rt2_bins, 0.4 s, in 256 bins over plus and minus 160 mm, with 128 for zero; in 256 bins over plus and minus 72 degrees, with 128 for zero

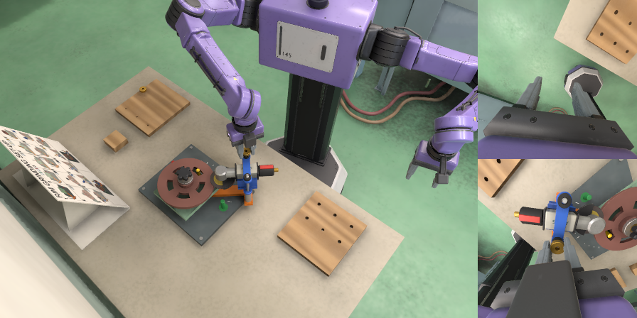R 509 -36 1009, 0 0 -100, 72 -69 0, 26. L 401 451 1021, 0 0 -100, 1 -100 0, 59. Base. Camera 1120 276 1965, -50 -28 -82, -43 90 -4

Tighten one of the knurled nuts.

0 128 128 128 128 128 182 143 128 128 128 128 128 128 94 128 128 128
